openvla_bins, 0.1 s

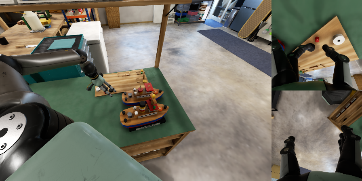R 509 234 234, 0 66 75, -84 -41 36, 126, tips 0 -75 145, 23 74 147, 0 74 147, -23 74 147. L -246 -13 818, 15 53 83, -83 -39 40, 31, tips 0 26 145, 23 -102 129, 0 -23 147, -23 -103 129. Base. Head 33 48. Camera 1511, 0 -66 -75

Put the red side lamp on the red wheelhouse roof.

128 128 128 128 128 128 255 128 128 128 128 128 128 128 128 128 128 128 128 128 128 128 128 128 128 63 128 128 128 128 128 128 128 128 128 128 128 128 128 128 128 128 128
